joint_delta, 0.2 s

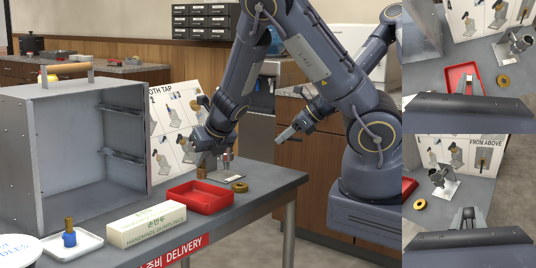R joints 34 42 40 131 28 -32 106, 481 -124 109, 67 31 -68, 42 -91 0, 23. L joints 32 28 25 122 -113 11 -108, 497 234 115, 57 -18 -80, -30 -95 0, 11. Torso joints 468. Base. Camera -308 1131 486, 65 -72 -24, -74 -67 0

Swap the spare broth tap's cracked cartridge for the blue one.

R500500500500500499500477 L567530552505410535567489 B500500500
